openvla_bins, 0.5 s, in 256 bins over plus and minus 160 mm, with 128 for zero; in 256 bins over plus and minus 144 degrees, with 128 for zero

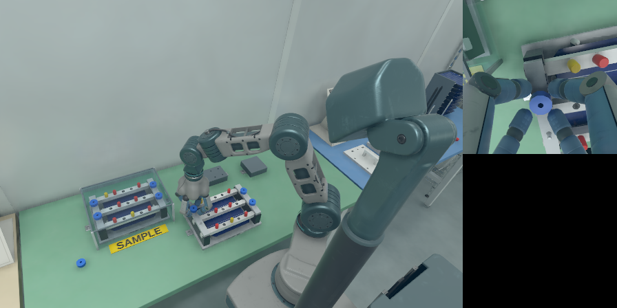R -135 190 1044, -9 76 64, 89 35 -29, 34, tips 0 -26 158, 27 0 158, 0 27 158, -26 0 157. Base. Camera 921, 10 -76 -64

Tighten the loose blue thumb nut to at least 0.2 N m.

128 128 128 128 128 128 35 128 133 128 125 128 128 128 123 128 136 128 128 128 128 128
